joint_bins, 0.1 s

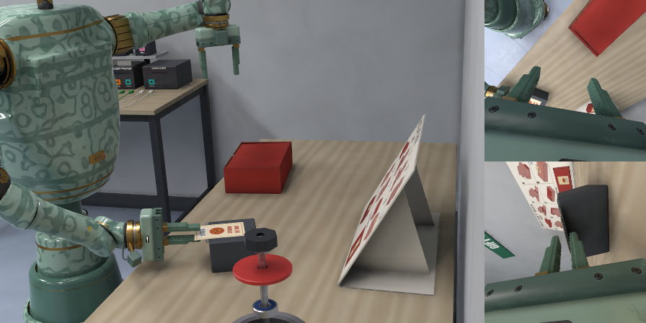R joints 47 37 -101 89 -64 -56 63, 495 -93 78, 84 54 -6, -6 -2 -100, 16. L joints 104 64 -79 123 151 -130 63, 374 279 371, 0 0 -100, 70 71 0, 76. Torso joints 375. Base. Camera 1270 -1219 686, -47 83 -31, 88 47 -7

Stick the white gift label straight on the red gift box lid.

128 128 128 128 128 128 128 37 128 128 128 128 128 128 128 176 128 128 128 128
